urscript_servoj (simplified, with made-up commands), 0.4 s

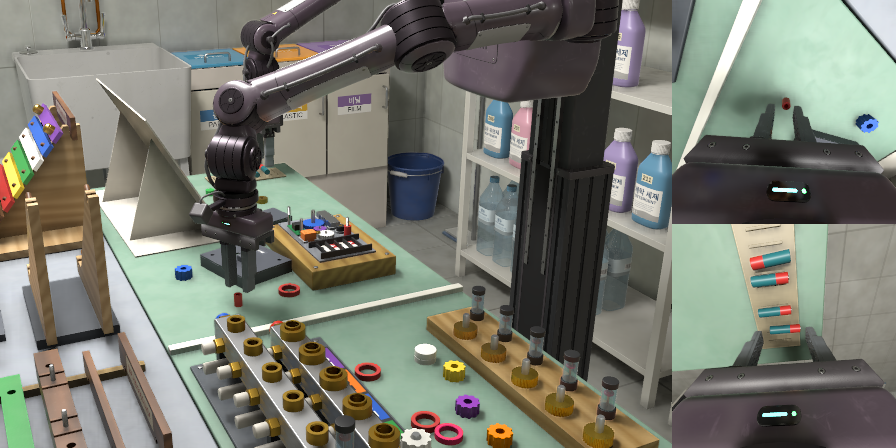R joints 104 85 -130 94 -63 -1 -81, 374 -502 40, 0 0 -100, 0 -100 0, 61. L joints 87 2 -129 37 -61 28 -15, 638 136 44, 0 0 -100, 52 -85 0, 26. Torso joints 757. Base. Camera 981 1291 613, -38 -85 -37, -91 40 0
right: servoj([1.8080, 1.4791, -2.2758, 1.6432, -1.0962, -0.0121, -1.4129])
right: rq_move(113)
left: servoj([1.5234, 0.0394, -2.2592, 0.6470, -1.0687, 0.4951, -0.2653])
left: rq_move(194)
set_torso([0.757])
set_base([0.000, 0.000, 0.0000])

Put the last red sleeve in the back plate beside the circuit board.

left: servoj([1.5079, 0.0170, -2.2773, 0.6039, -1.0634, 0.5174, -0.2720])
